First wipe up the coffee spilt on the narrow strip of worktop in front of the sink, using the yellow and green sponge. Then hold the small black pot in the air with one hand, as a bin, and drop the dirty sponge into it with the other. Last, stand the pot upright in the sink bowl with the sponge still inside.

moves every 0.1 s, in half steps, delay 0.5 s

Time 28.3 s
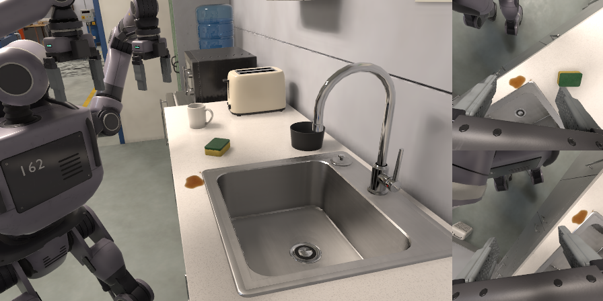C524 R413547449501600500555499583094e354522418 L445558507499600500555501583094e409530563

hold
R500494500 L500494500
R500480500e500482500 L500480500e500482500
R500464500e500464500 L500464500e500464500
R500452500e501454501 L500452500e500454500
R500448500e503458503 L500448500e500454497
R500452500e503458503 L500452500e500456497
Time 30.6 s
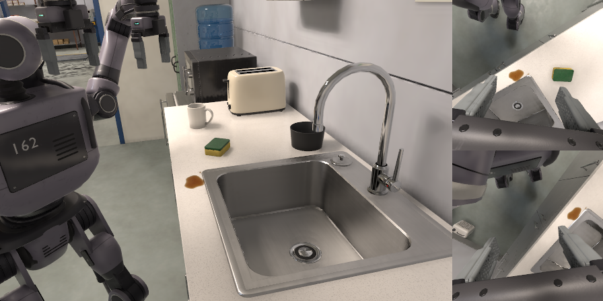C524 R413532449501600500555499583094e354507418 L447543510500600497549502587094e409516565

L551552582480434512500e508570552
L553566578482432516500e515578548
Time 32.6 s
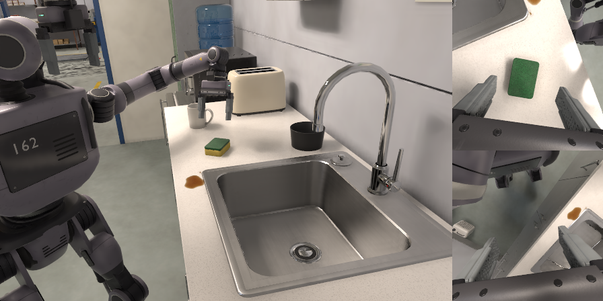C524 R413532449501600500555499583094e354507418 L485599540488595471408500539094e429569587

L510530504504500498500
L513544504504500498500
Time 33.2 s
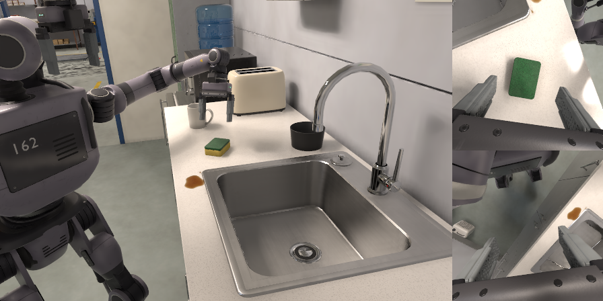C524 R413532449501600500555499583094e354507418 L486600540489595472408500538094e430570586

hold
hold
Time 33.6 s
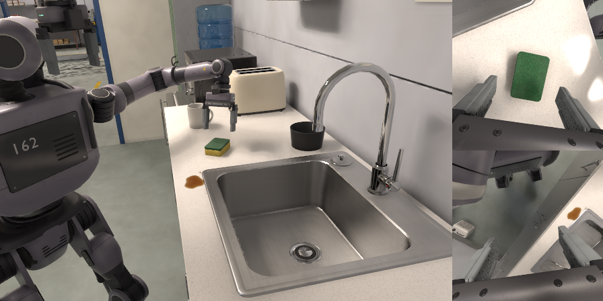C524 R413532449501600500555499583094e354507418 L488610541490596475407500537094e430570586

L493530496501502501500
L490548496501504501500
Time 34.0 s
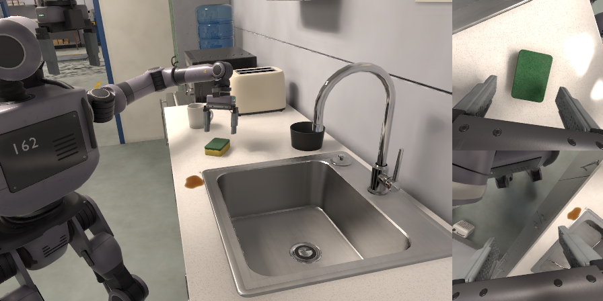C524 R413532449501600500555499583094e354507418 L489612541490597476407500538094e429570586

L499532501
L500516500
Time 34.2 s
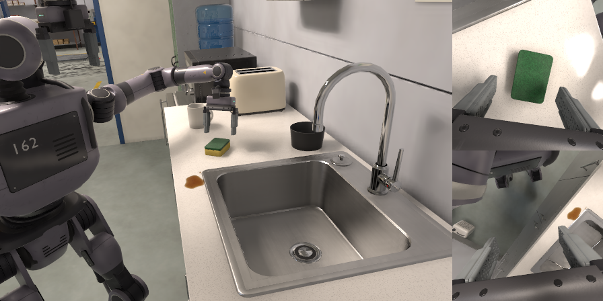C524 R413532449501600500555499583094e354507418 L489614541490597476407500538094e429569587

L500506500
hold
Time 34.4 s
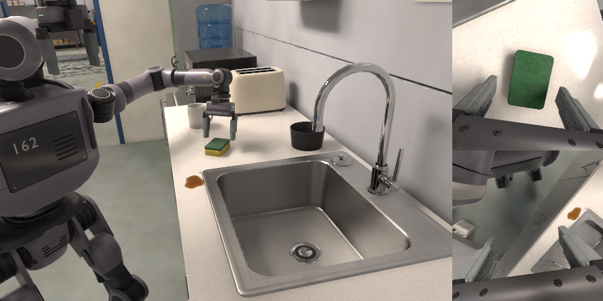C524 R413532449501600500555499583094e354507418 L488620540489597477408499539094e429569587

L500500500500500500460
L500500500500500500460
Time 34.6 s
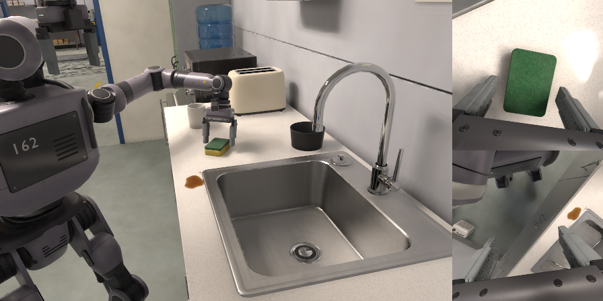C524 R413532449501600500555499583094e354507418 L487624540489597477408499539094e428569587

L500500500500500500460
hold
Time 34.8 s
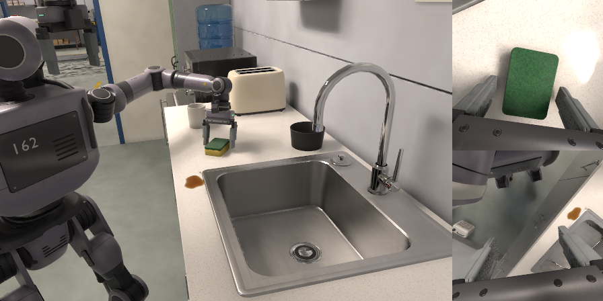C524 R413532449501600500555499583094e354507418 L487626541489597476408500539094e428569587

L500500500500500500468
hold
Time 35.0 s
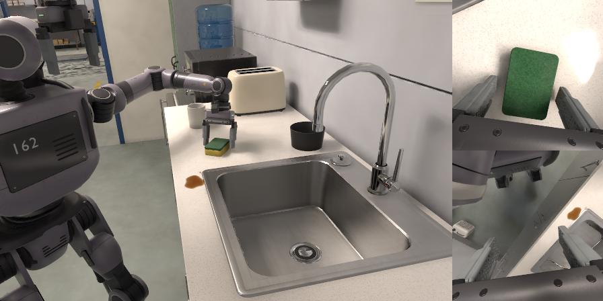C524 R413532449501600500555499583094e354507418 L487626541489597476408500539094e428569587

hold
hold
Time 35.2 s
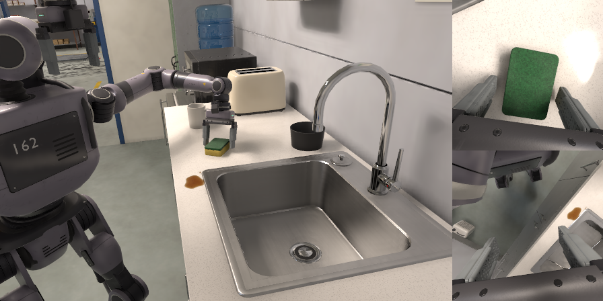C524 R413532449501600500555499583094e354507418 L487626541489597476408500539094e428569587

hold
L500500500500500500497
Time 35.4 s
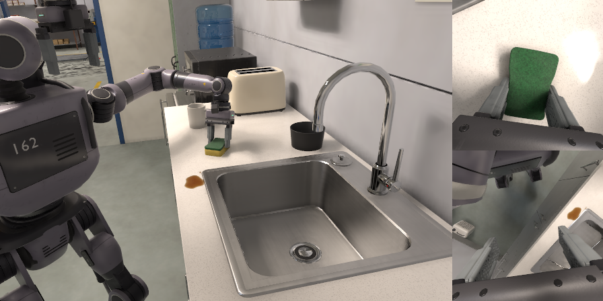C524 R413532449501600500555499583094e354507418 L487626541489597476408500539056e428569587

hold
hold
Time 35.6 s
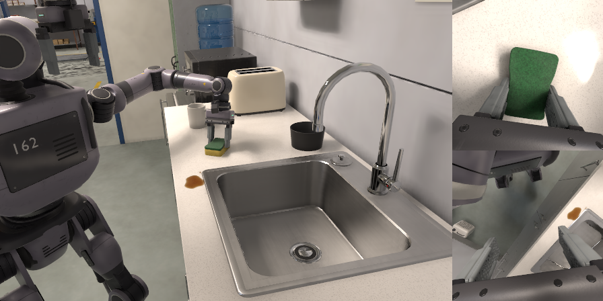C524 R413532449501600500555499583094e354507418 L487626541489597476408500539055e428569587

hold
L501492499
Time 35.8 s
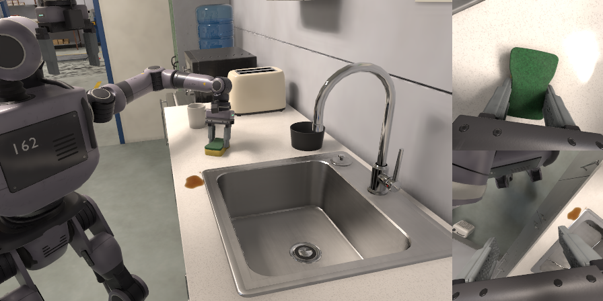C524 R413532449501600500555499583094e354507418 L487626541489597476408500539049e428569587

L498484496500504500500
L491476486500512500500
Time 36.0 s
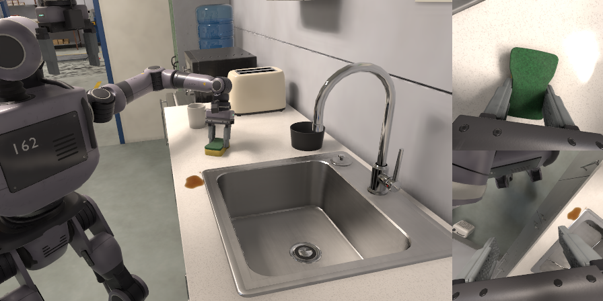C524 R413532449501600500555499583094e354507418 L487625541489597476408500539048e428569587

L481472474500520500500
L471474455500530500500
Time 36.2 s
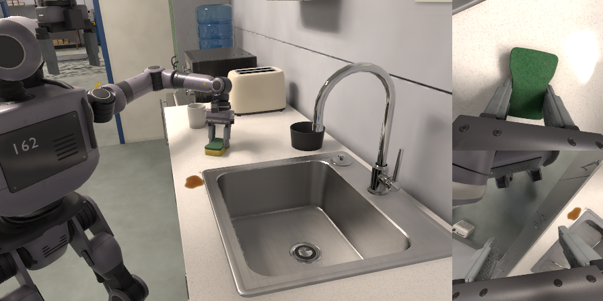C524 R413532449501600500555499583094e354507418 L487625541489597476408500539047e428569587

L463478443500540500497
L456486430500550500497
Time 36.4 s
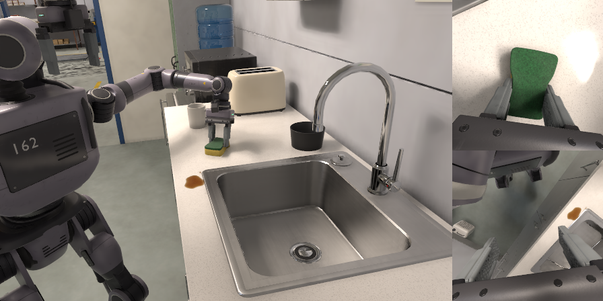C524 R413532449501600500555499583094e354507418 L487624540489597476408500540047e428569587

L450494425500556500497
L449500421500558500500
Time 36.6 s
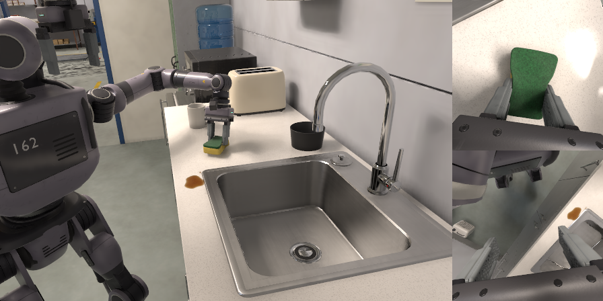C524 R413532449501600500555499583094e354507418 L486622539488597477410500544049e428569587

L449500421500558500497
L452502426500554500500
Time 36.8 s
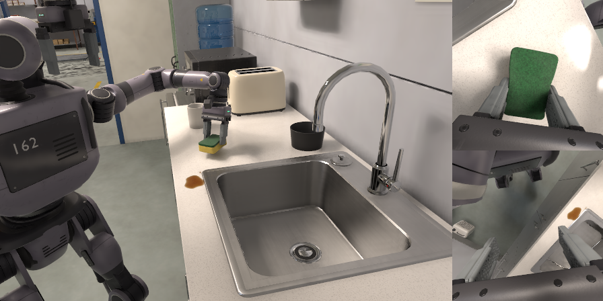C524 R413532449501600500555499583094e354507418 L483619534486597479416500555058e429569586

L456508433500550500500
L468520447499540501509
